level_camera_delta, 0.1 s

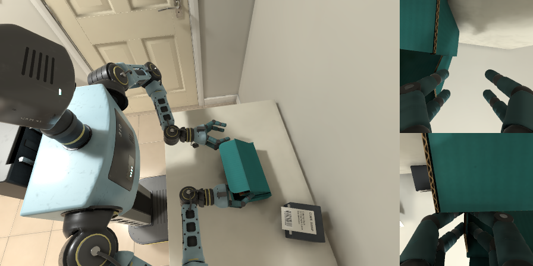R 139 749 146, 99 10 8, -8 -6 99, 0, tips 18 -6 130, 19 6 130, -19 7 131, -19 -5 131. L 62 740 392, 97 22 10, -13 12 98, 54, tips 18 36 131, 19 -34 131, -19 -34 131, -19 36 131. Base. Camera 1659, -5 88 48, 100 6 0

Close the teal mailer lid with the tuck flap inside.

R500501500500500500501t500521488i501470478m501470481r501535473 L549480519468511533501t500500500i500499500m500499500r500500500 B500500500
